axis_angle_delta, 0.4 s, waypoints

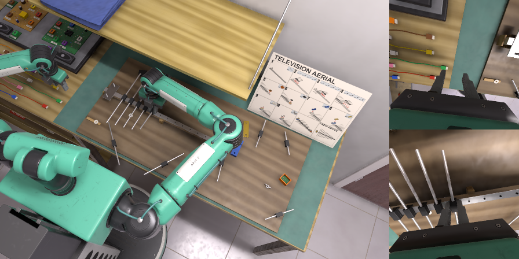R 520 -6 68, -14 0 -99, 0 -100 0, 15. L 413 383 122, 1 0 -100, 1 -100 0, 40. Base. Camera 8 -413 1343, 37 15 -92, 45 -89 4

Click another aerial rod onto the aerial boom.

right position: -0.2 0.0 -1.2; rotation: -0.03 -1.00 0.01 7.8; gripper: 0.0
left position: 0.0 0.0 0.0; rotation: 0.25 0.84 -0.48 0.8
base: 0.0 0.0 0.0
